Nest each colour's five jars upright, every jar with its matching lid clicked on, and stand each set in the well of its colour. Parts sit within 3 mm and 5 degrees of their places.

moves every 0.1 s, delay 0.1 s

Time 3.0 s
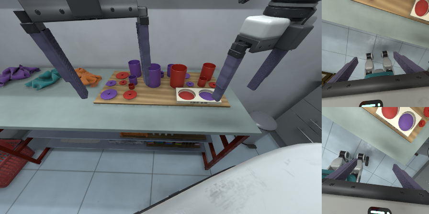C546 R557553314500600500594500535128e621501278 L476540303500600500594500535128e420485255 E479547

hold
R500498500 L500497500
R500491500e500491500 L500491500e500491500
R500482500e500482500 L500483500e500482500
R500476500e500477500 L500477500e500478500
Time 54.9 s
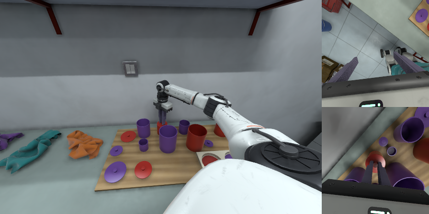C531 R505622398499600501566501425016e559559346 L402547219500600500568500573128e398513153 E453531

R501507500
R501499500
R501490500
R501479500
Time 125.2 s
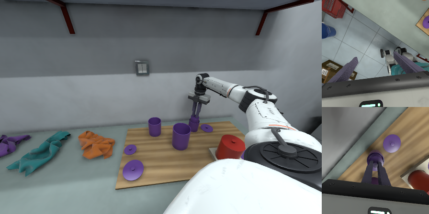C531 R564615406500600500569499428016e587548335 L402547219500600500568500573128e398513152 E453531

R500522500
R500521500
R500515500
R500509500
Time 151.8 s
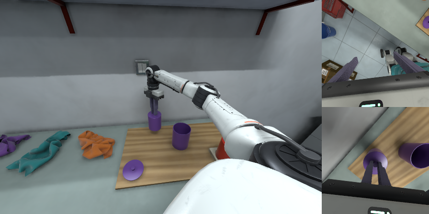C531 R492601397500600500569500427016e546548347 L402546219500600500568500573128e398513153 E453531

hold
hold
R502497499
R504494497
R508488494
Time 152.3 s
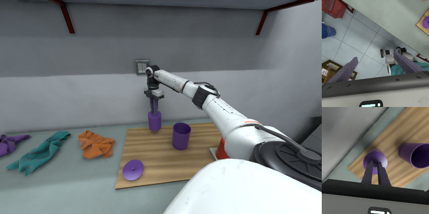C531 R492601397500600500569500428016e547548347 L402546219500600500568500573128e398513152 E453531

R512482492
R515477491
R517475489500501500500
R517475489
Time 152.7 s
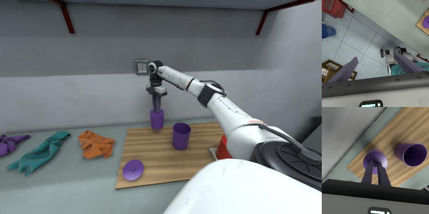C531 R497594394500600500569500428016e553546347 L402546219500600500568500573128e398513152 E453531

R517476489
R518477488499500500500e518488497 Le500499500
R520479487e522487495
R525484484e528490493
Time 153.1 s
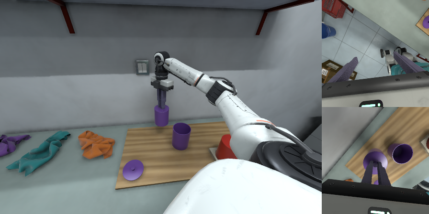C531 R506583388500600501568500427016e563541345 L402547219500600500568500573128e398513152 E453531

R531489481e534496490
R536494478499501500500
R539497476
R537499476
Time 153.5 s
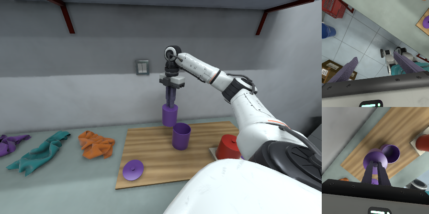C531 R518579381500600501568501427016e575540342 L402546219500600500568500573128e398513152 E453531

R533499479
R524499485
R514499491
R506499496
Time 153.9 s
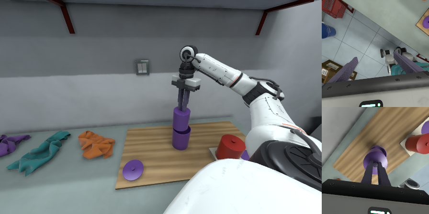C531 R531579372500600500568500426016e589541334 L402546219500600500568500573128e398513153 E453531

hold
R500500500500501500500
R500500500
hold
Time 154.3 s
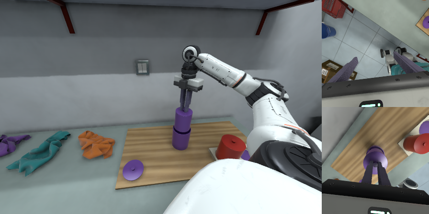C531 R533579371500600500567500426016e591541333 L402546219500600500568500573128e398513152 E453531

hold
R501501501
R501505501
R501511501
